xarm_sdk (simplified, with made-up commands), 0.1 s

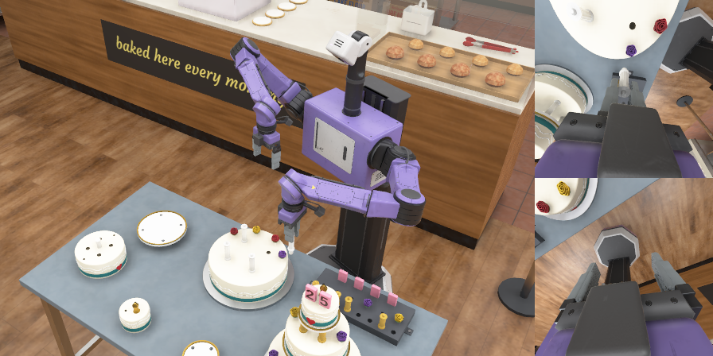R 335 -129 1006, 0 0 -100, 0 -100 0, 94. L 485 185 950, 0 0 -100, -95 -30 0, 22. Base. Camera 1371 1135 2202, -50 -61 -62, -78 63 1
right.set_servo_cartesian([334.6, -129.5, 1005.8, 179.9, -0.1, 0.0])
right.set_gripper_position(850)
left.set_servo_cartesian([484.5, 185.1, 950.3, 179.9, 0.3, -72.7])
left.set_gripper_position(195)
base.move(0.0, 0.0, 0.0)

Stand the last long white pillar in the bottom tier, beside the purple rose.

right.set_servo_cartesian([334.6, -129.4, 1005.8, 180.0, 0.0, 0.1])
left.set_servo_cartesian([501.4, 125.4, 948.6, 180.2, -0.2, -72.7])
left.set_gripper_position(0)
base.move(-0.1, 0.0, 0.0)
